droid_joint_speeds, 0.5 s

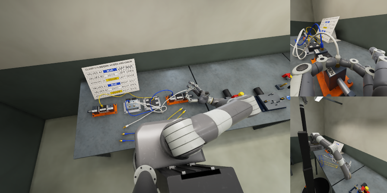R joints 75 96 18 63 7 107 -97, 467 -276 84, 54 84 -7, 84 -54 -1, 6, tips 0 -17 159, 30 94 176, 0 12 159, -30 94 177. Torso joints 981. Base. Head -7 62. Camera 2 150 981, 47 -6 -88, -13 -99 0

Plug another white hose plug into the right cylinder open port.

[-0.02, 0.07, 0.00, -0.10, -0.02, 0.03, 0.00, 1.00, 0.000, 0.004, -0.004, 0.000, 0.000, 0.000, 0.000, 0.005, 0.007, 0.000, 0.000, 0.000, -0.001, 0.000, 0.000, 0.000, 0.00, 0.00]
